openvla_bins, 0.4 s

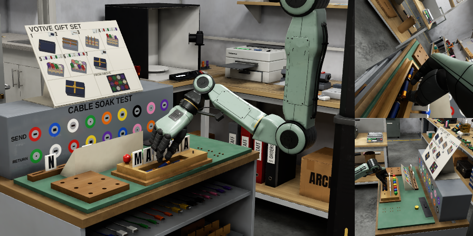R -42 123 1830, -29 86 42, -65 14 -74, 8, tips 20 37 149, 21 75 150, 8 53 90, -14 48 80. Base. Camera 627, 1 -97 -24

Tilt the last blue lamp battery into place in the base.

128 130 129 128 128 128 10 128 130 128 129 126 128 128 128 127 128 128 128 128 128 128
